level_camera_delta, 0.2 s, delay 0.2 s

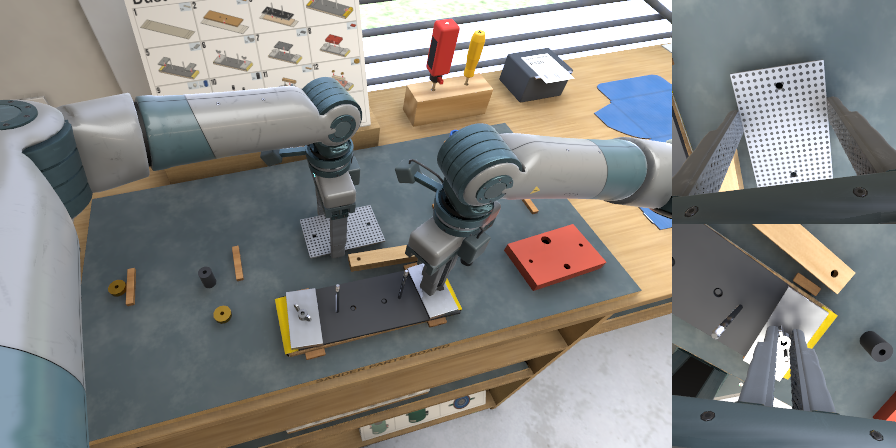R 156 572 322, 0 100 0, 77 0 64, 13. L -10 593 443, 0 100 0, -26 0 97, 87. Base. Camera 632, 0 79 61, 100 0 0

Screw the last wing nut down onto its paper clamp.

R500500499500551500536 L500500500500500500489 B500500500
